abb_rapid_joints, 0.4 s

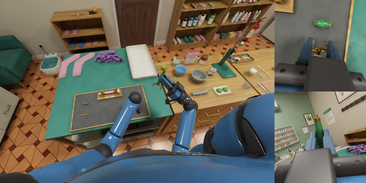R joints 33 -13 119 114 -69 -70, 455 -233 380, 67 58 46, 72 -67 -21, 18. L joints -41 14 91 -17 -81 34, 520 -80 98, 49 -4 -87, -10 -100 0, 35. Torso joints 726. Base. Camera 99 -15 839, 54 -12 -83, -21 -98 0
T_ROB_R: MoveAbsJ [33.0,-13.4,118.7,114.2,-68.8,-69.7], vmax, fine, tool0;
T_ROB_R: g_MoveTo 17.5;
T_ROB_L: MoveAbsJ [-40.8,13.6,91.3,-16.8,-80.9,34.4], vmax, fine, tool0;
T_ROB_L: g_MoveTo 35.3;
Set_torso [725.9];
Set_base [0.0,0.0,0.0];

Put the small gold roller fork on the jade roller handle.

T_ROB_R: MoveAbsJ [31.8,-13.5,118.3,114.8,-68.2,-70.1], vmax, fine, tool0;
T_ROB_R: g_MoveTo 0.0;
T_ROB_L: MoveAbsJ [-38.3,15.2,102.6,-19.7,-80.4,17.1], vmax, fine, tool0;
T_ROB_L: g_MoveTo 23.6;
Set_base [0.1,-0.1,0.0];
